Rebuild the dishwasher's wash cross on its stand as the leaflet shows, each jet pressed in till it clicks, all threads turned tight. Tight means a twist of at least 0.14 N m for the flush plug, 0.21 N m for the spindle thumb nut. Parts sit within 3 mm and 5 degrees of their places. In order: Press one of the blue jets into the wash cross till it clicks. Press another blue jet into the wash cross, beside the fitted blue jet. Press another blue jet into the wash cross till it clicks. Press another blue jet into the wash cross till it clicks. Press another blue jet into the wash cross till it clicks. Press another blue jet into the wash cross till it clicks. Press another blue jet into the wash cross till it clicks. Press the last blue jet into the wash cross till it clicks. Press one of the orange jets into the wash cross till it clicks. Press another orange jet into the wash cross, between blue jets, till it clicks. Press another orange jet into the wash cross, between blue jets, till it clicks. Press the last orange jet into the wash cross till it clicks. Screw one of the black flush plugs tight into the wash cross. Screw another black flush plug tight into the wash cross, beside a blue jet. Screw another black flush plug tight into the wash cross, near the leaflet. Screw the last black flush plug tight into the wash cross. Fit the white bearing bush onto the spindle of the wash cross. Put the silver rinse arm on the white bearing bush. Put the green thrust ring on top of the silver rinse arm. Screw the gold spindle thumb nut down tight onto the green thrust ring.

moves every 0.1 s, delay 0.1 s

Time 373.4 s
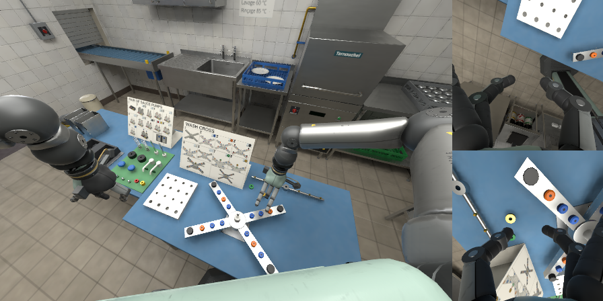C547 R553661337496600493447492416044t500468645i523602629m500530647r477602629e610550311 L410612304491600501599509494038t500529645i523398629m500473646r477398630e365521257 E493547

R542524529501493500500e503507499
R542524529501492500500e500511501
R541524528501492500500e499519501
R539522525500493500500
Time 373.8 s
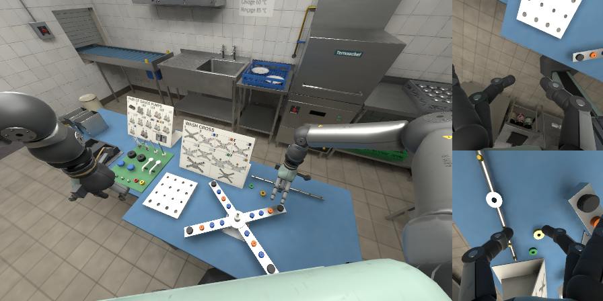C547 R572670351497600493457492410044t500468645i523602629m500530647r477602629e612552310 L410611304491600501599509494038t500529645i523398629m500473646r477398630e365521256 E493547

R531517520501495500500
R521512514501496500500
R512506507
hold
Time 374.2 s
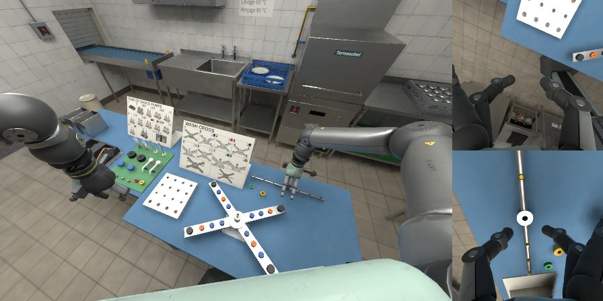C547 R584678359497600492464492407044t500468645i523602629m500530647r477602629e610559310 L410611304490600501599510494038t500529645i523398629m500473646r477398630e365521256 E493547

hold
hold
hold
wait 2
R499500500
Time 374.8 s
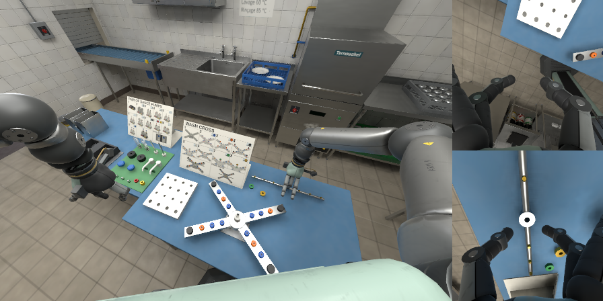C547 R584678359497600493464492407044t500468645i523602629m500530647r477602629e610559311 L410611304491600501599510494038t500529645i523398629m500473646r477398630e365521257 E493547

hold
hold
hold
R501505496501501500500
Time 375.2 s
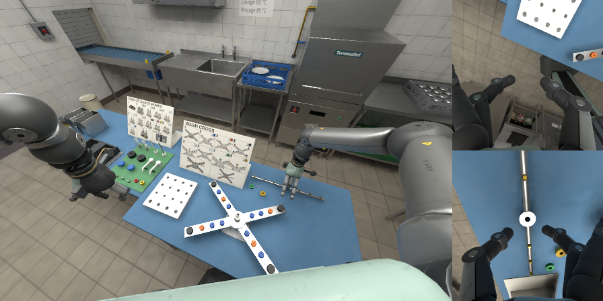C547 R584679359497600493464492407044t500468645i523602629m500530647r477602629e610559311 L410611304491600501599510494038t500529645i523398629m500473646r477398630e365521256 E493547

R503510494501502500500
R503512495
R501511498
R499511499
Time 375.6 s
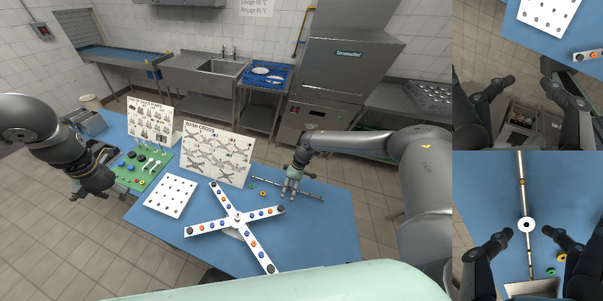C547 R585682358497600494462493408044t500468645i523602629m500530647r477602629e610561310 L410611304490600501599510494038t500529645i523398629m500473646r477398630e365521257 E493547

R499511499
R499510499
R500509499
R501510498
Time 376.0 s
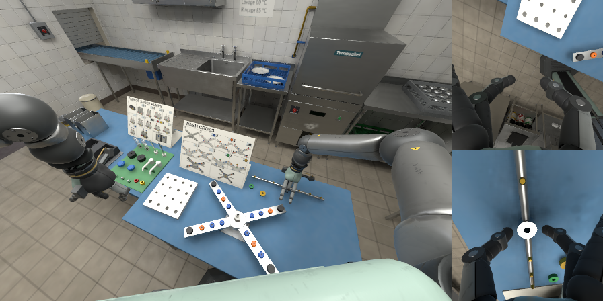C547 R585687358497600493462493408044t500468645i523602629m500530647r477602629e608565311 L410611304491600501599510494038t500529645i523398629m500473646r477398630e365521256 E493547

R500509498
R500505499
hold
Rt500498501
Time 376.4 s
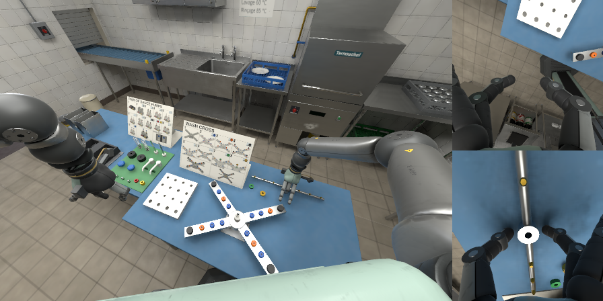C547 R585690359498600494462494408043t500469644i523602629m500530647r477602629e607567312 L410612304491600501599509494038t500529645i523398629m500473646r477398630e365521257 E493547

hold
Rt500500501m500498500
R500500498t500504501m500494500
R500496497
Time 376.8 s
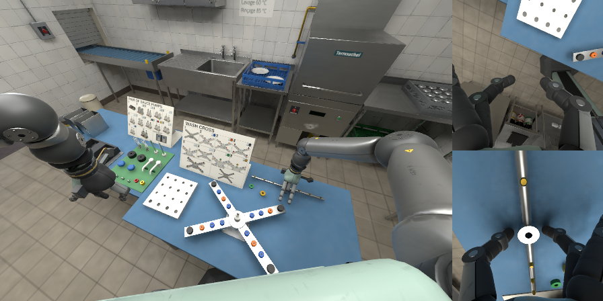C547 R585690359498600495462494408042t500470644i523602629m500529647r477602629e607567312 L410612305491600501599509494038t500529645i523398629m500473646r477398630e365521257 E493547

Rt500505500m500494500
Rt500505500m500494500
Rt500505500m500494500
R500499499t500505500m500494500
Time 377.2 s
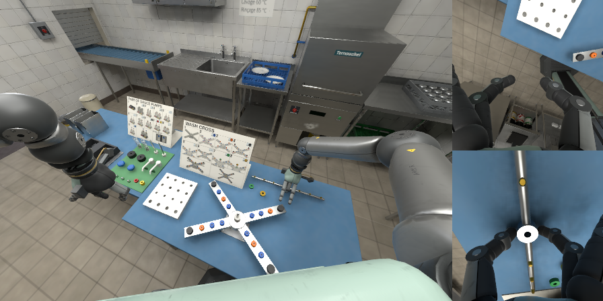C547 R585689358497600494462493408030t500474645i523602629m500522647r477602629e608566311 L410611304490600501599510494038t500529645i523398629m500473646r477398630e365521256 E493547

Rt500503499m500495498
Rt500508497i500498502m500486495r500498502
Rt500514495i500494505m500478491r500494505
Rt500515494i500492506m500477490r500492506
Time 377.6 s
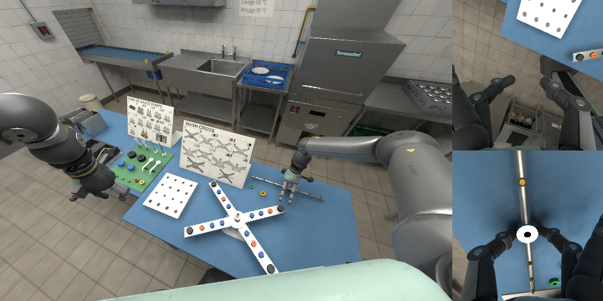C547 R585690358497600494463493408027t500476645i523601630m500521647r477601630e608566311 L410611304491600501599510494038t500529645i523398629m500473646r477398630e365521256 E493547

R500497499t500515495i500493506m500476490r500493506
R500492499i500494505r500494505
R500484499i500493504r500493504
R500475499
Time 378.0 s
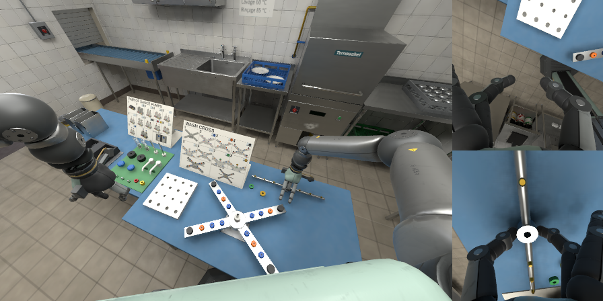C547 R585687358497600494462493408026t500476645i523592638m500520647r477592638e609564310 L410611304490600501599510494038t500529645i523398629m500473646r477398630e365521256 E493547

R498467497
R492462485e514476491
R484461473
R476468460
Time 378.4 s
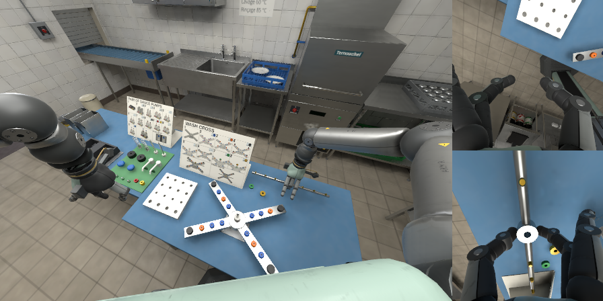C547 R582673354497600494462493408026t500476645i523584643m500520647r477584643e614557308 L410611304490600501599510494038t500529645i523398629m500473646r477398630e365521256 E493547

R470478453
R464482454
R458482460
R453482467e486494514 Le501500502
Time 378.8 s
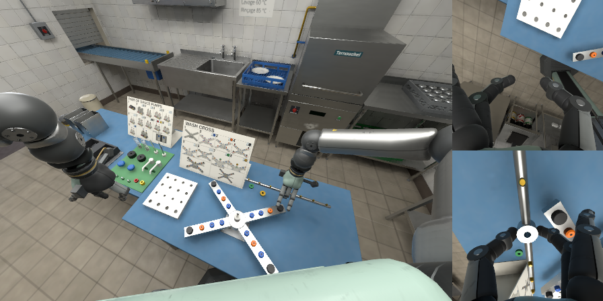C547 R568663336497600494462494408026t500476645i523583643m500520647r477583643e620552302 L410611304490600501599510494038t500529645i523398629m500473646r477398630e364521257 E493547

R449482472e477493522 Le501501502
R447482475e470493525
R446482477500500500500
R447481478
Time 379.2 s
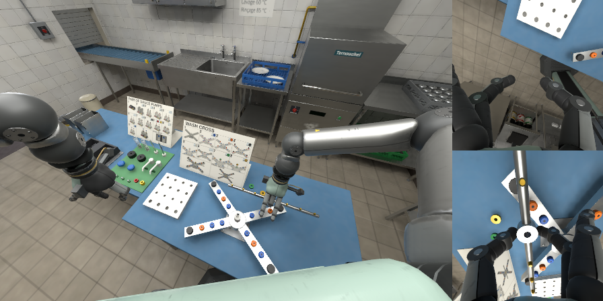C547 R546656324497600494462494408026t500476645i523583643m500520647r477583643e612550309 L410612304490600501599510494038t500529645i523398629m500473646r477398630e365521257 E493547

R448482477
R449482478
R451483479499500500500e452492521
R461486483
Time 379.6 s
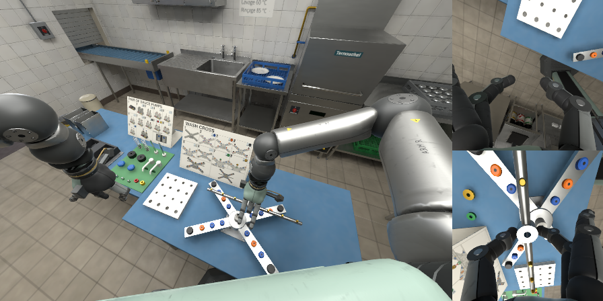C547 R520648313497600494462493408026t500476645i523583643m500520647r477583643e589547323 L410612304490600501599510494038t500529645i523398629m500473646r477398630e365521257 E493547

R471490487500500500500
R485494493
R497497497
hold
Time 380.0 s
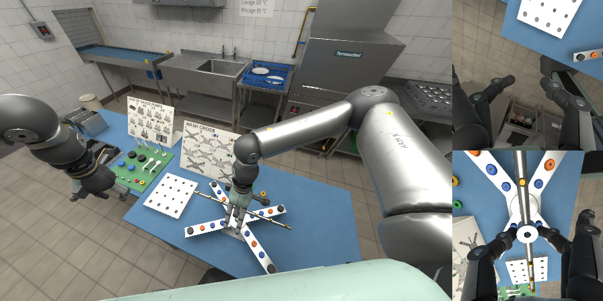C547 R512645310498600494462494408026t500476645i523583643m500520647r477583643e581546325 L410612304491600501599509494038t500529645i523398629m500473646r477398630e366521257 E493547

hold
hold
hold
R501508499
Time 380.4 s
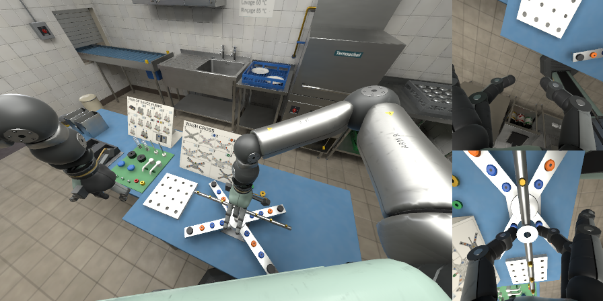C547 R512645310497600494462493408026t500476645i523583643m500520647r477583643e580546325 L410612304491600501599509494038t500529645i523398629m500473646r477398630e365521257 E493547

R502516499500499500500
R502516499
R501512499
R501511499
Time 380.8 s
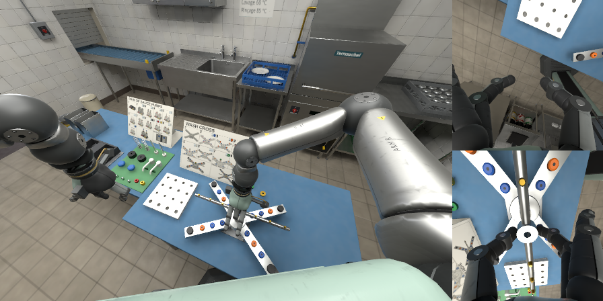C547 R512652310498600494463493407026t500476645i523583643m500520647r477583643e580550326 L410612304491600501599509494038t500529645i523398629m500473646r477398630e365521257 E493547

R501508499
R501504498
hold
R501499499
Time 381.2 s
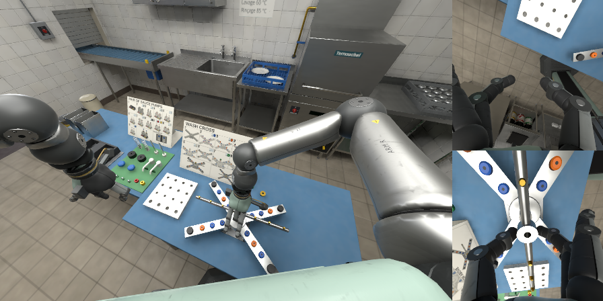C547 R512655310498600494463493407026t500476645i523583643m500520646r477583643e579553326 L410612304491600501599509494038t500529645i523398629m500473646r477398630e365521257 E493547

hold
hold
hold
R502498499
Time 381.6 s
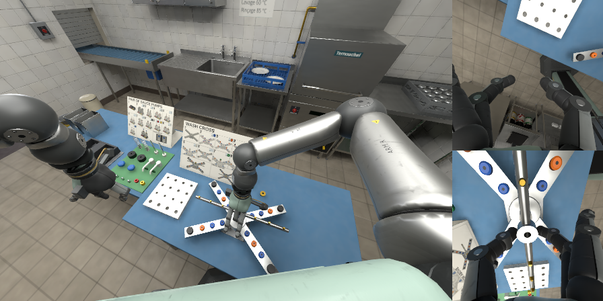C547 R512655310498600494463493407026t500476645i523583643m500520646r477583643e579553326 L410612304491600501599509494038t500529645i523398629m500473646r477398630e365521257 E493547

hold
hold
hold
R501505499
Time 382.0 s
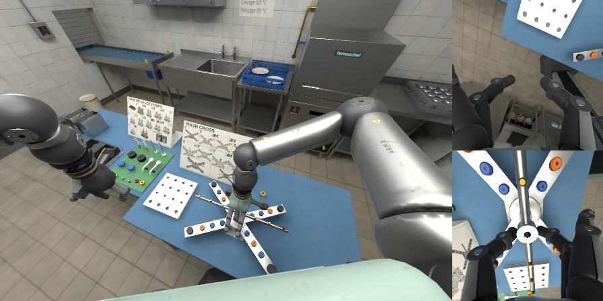C547 R512655310498600494463493407026t500476645i523583643m500520646r477583643e580553326 L410612304491600501599509494038t500529645i523398629m500473646r477398630e365521257 E493547

R501511499
R501514499
R501515499
R501513499
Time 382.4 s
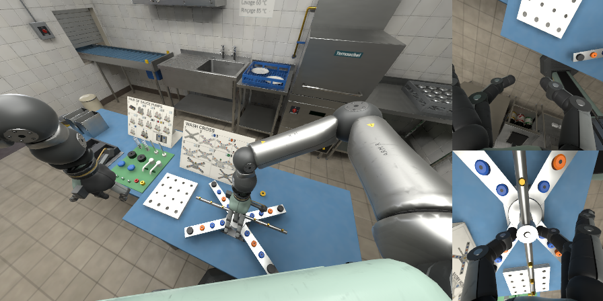C547 R512660310498600494463493407026t500476645i523583643m500520646r477583643e579556326 L410612304491600501599509494038t500529645i523398629m500473646r477398630e365521257 E493547

R501510499
R501508499e498502501
R501506499 Le502500501
R501503499
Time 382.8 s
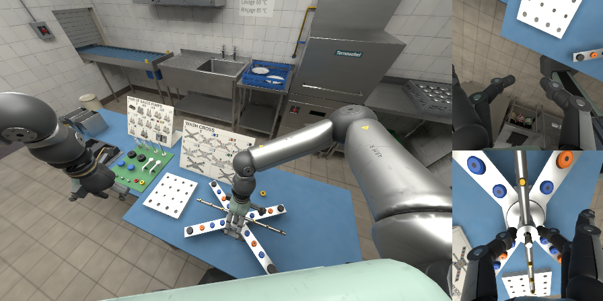C547 R512664310498600494463493407026t500476645i523583643m500520646r477583643e578557326 L410611304491600501599509494038t500529645i523398629m500473646r477398630e365520257 E493547

hold
hold
hold
Ri500507495m500479492r500505497
Rt500506500i500508495m500487497
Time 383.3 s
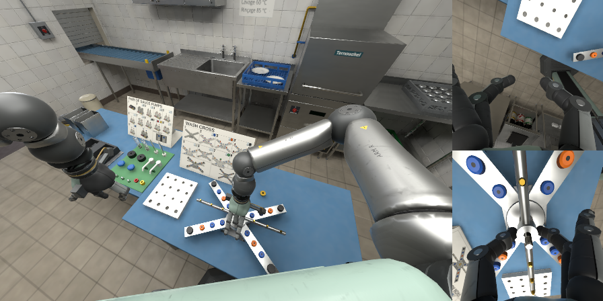C547 R512664310498600494463494407026t500476645i523583643m500520646r477583643e578558326 L410611304491600501599509494038t500529645i523398629m500473646r477398630e365521257 E493547

Rt500485506i500507496m500511505r500509494
Rt500462505i500512491m500538505r500514490
Rt500456501i500514489m500542502
Rt500462496m500542495
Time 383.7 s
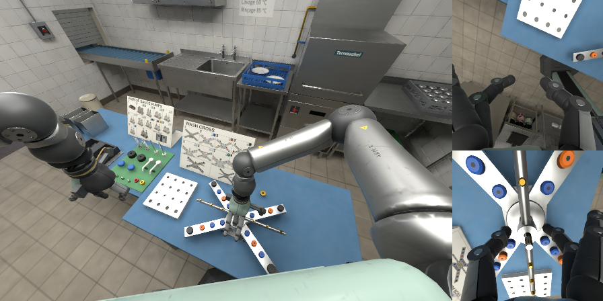C547 R512665310498600494463493407083t500449651i523595635m500550653r477595636e578558326 L410611304491600501599509494038t500529645i523398629m500473646r477398630e365520257 E493547

Rt500476494
Rr500504497
Ri500501499r500504496
R501498499t500498498m500500499
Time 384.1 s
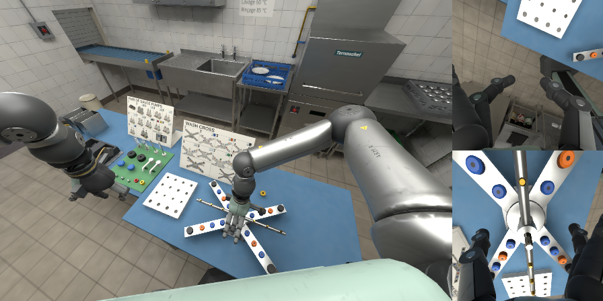C547 R512665310498600494463493407126t500427646i523602630m500573647r477599632e578558326 L410611304491600501599509494038t500529645i523398629m500473646r477398630e365520257 E493547

R502487499t500503499m500495500
R502476500t500507499m500492500
R504474504t500509500m500490500r500501499
R505476508500501500500t500510500m500490500
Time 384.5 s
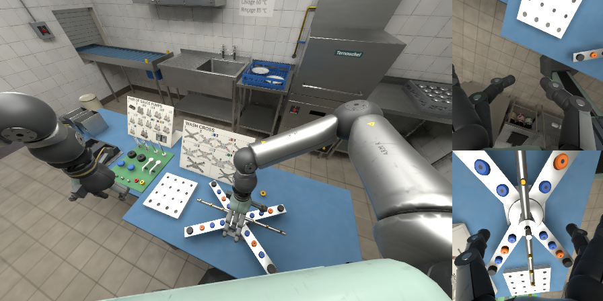C547 R513658310498600494463493407118t500431645i523602629m500567647r477602629e579555326 L410611304491600501599509494038t500529645i523398629m500473646r477398630e365520256 E493547

R507479512500503500500t500509500m500490500
R508481514501503500500t500507500m500489500
R510489519501504500500t500506500m500489500
R512496523500505499500t500506500m500489500
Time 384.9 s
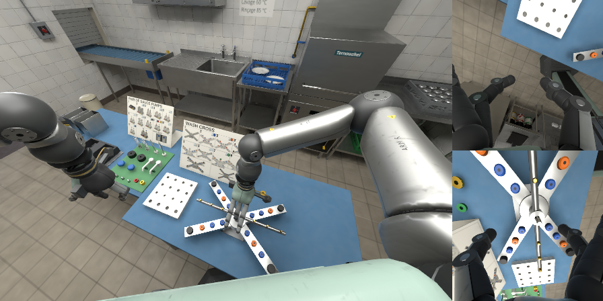C547 R516649318497600495459494409093t500442646i523602629m500552647r477602629e585548324 L410611304491600501599509494038t500529645i523398629m500473646r477398630e365520257 E493547

R513500525501505499500t500507500m500489496
R513503525501505500500t500508499m500489491
R513506524501505500500t500508499m500489487
R513509524501505500500t500509498m500490488
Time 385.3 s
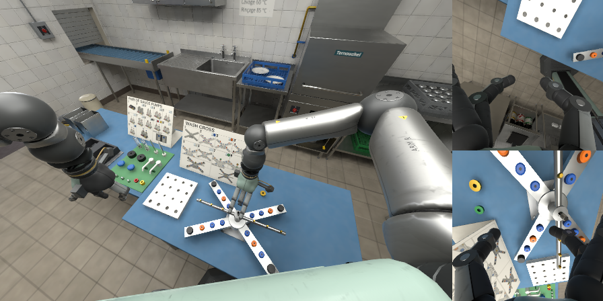C547 R522651329498600496451495413070t500449645i523602629m500537639r477602629e589548323 L410611304491600501599509494038t500529645i523398629m500473646r477398630e365521256 E493547

R512511523501505500500t500509494m500491492e501503499
R511512522501505499500t500509491m500496496
R510515521501505499500t500509489m500497499
R510518519501506500500t500509489
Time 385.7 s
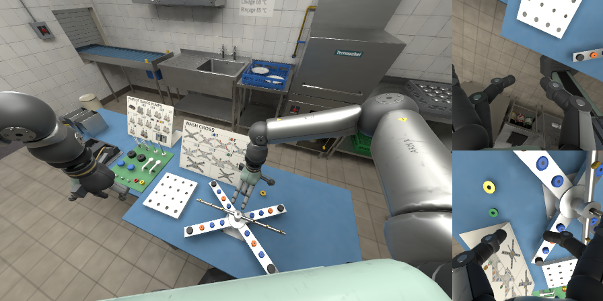C547 R526656339498600497445496417050t500461637i523602629m500529631r477602629e590550322 L410611304491600501599509494038t500529645i523398629m500473646r477398630e365520256 E493547

R510519518501505500500t500509493m500499500
R510520518501505500500t500502502i500499501m500495498r500499501
R509521517501505500500t500496504i500500499m500499500r500501500
R509521516501505500500t500499498
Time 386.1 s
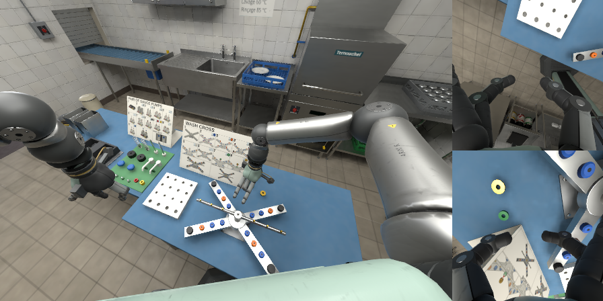C547 R530664347498600497439497421041t500468632i523602630m500526630r477602629e589554323 L410611304491600501599509494038t500529645i523398629m500473646r477398630e365520256 E493547

R508520515501505500500t500503496i500501499m500502501
R508519515502505499500
R508519515502504499500t500500499m500498499r500499501
R507519515501504500500t500502500m500501500
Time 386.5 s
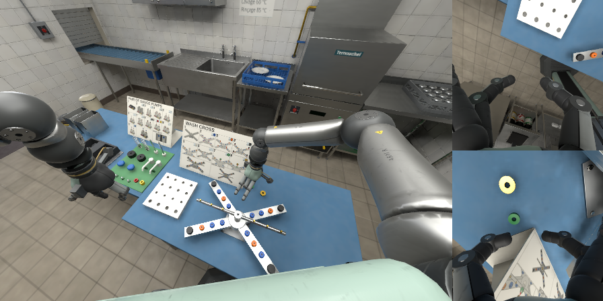C547 R534675355499600499433499426041t500469629i523603629m500527631r477603629e587561323 L410611304491600501599509494038t500529645i523398629m500473646r477398630e365520256 E493547

R506516512501504500500t500502500m500501500
R506513509501503500500
R505511508501503500500
R504509507501503499500
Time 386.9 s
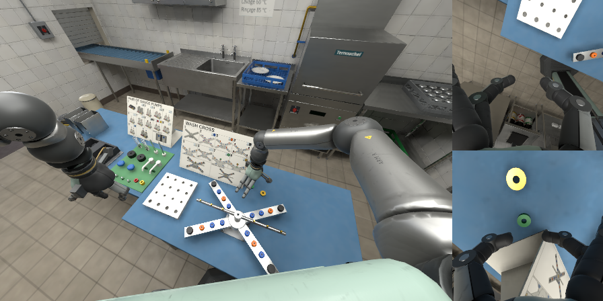C547 R536681360499600500429499430040t500470629i523603629m500528630r477602629e584565323 L410611304491600501599509494038t500529645i523398629m500473646r477398630e365520256 E493547

R502504503
R501501500
hold
R501499499
R501500499
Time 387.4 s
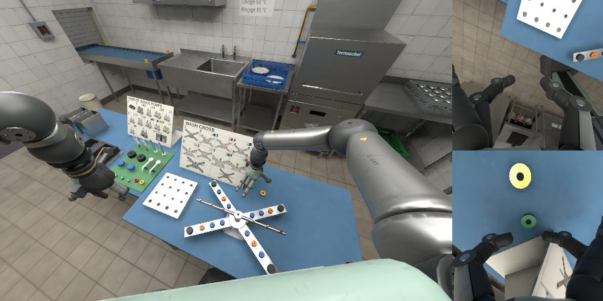C547 R537683361500600500428500431040t500470629i523603629m500528630r477602629e583566323 L410611304491600501599509494038t500529645i523398629m500473646r477398630e365520256 E493547

R501507497e496502500
R501514496500500501500
R501515496
R501514497
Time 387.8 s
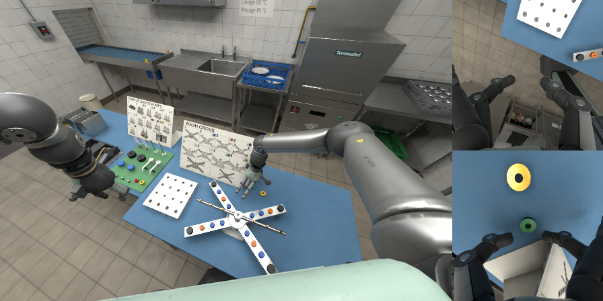C547 R537687361500600500428500431040t500470629i523603629m500528630r477602629e582568323 L410611304491600501599509494038t500529645i523398629m500473646r477398630e365521256 E493547

R501512499
R500512499
R500511499
R501510499
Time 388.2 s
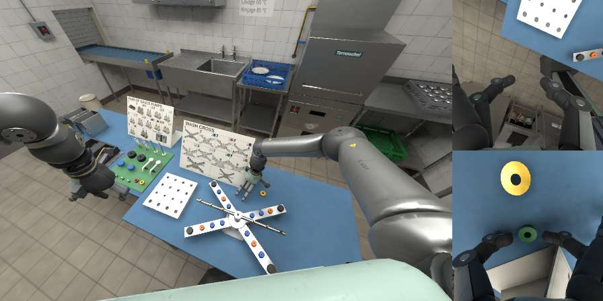C547 R537694360500600500428500430040t500470629i523603629m500528630r477602629e580573323 L410611304491600501599509494038t500529645i523398629m500473646r477398630e365521256 E493547

R501506499
hold
hold
hold
R500500498t500503501m500497501
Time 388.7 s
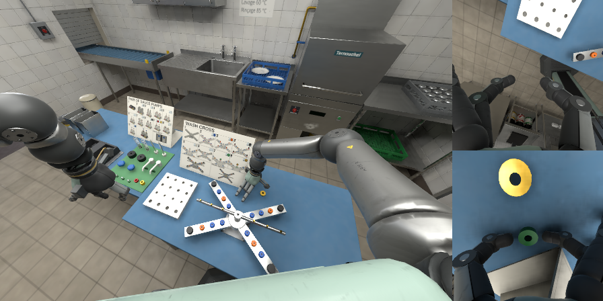C547 R537695361500600500428500431039t500471628i523603629m500528630r477602629e580574323 L410611304491600501599509494038t500529645i523398629m500473646r477398630e365521257 E493547

R500498499t500504501m500496501
Rt500505500m500496500
Rm500495500
Rt500503500m500495500
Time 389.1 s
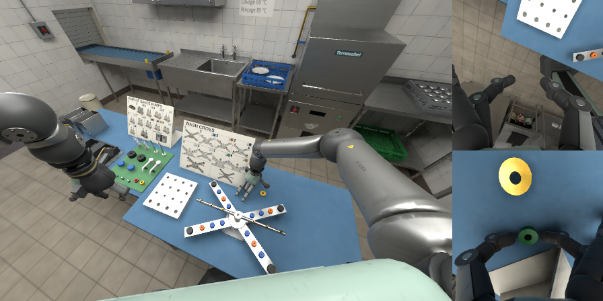C547 R537694361500600500428500431032t500474629i523603629m500524630r477602629e580574323 L410611304491600501599509494038t500529645i523398629m500473646r477398630e365521256 E493547

R501499498m500495500
Rt500503500m500495500
Rt500503500m500495500
Rt500500499m500499499
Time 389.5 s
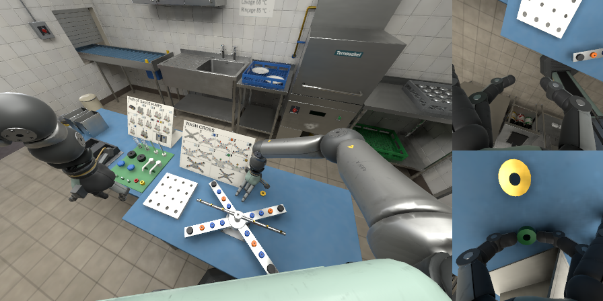C547 R537694360500600500428500431025t500477629i523603629m500519631r477602629e580574323 L410611304491600501599509494038t500529645i523398629m500473646r477398630e365521256 E493547

Rt500501498i500496503m500496497r500498502
R500498499t500502498i500494505m500495497r500494505
R500493499t500503499i500494505r500494505
R501485499i500494505r500494505
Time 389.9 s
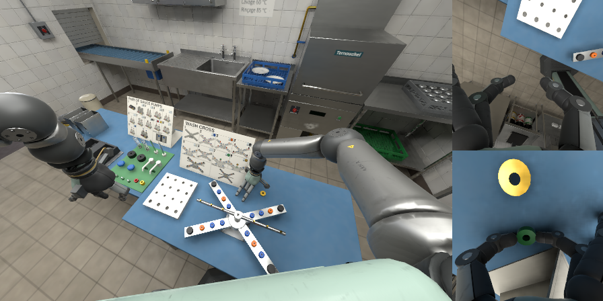C547 R537694360500600500428500430024t500476628i523599632m500518630r477599632e580573323 L410611304491600501599509494038t500529645i523398629m500473646r477398630e365521256 E493547

R501476498t500504499i500494505r500494505
R497468497i500493505m500495499r500494505
R486461492i500493504r500496503e501476504
R475456486
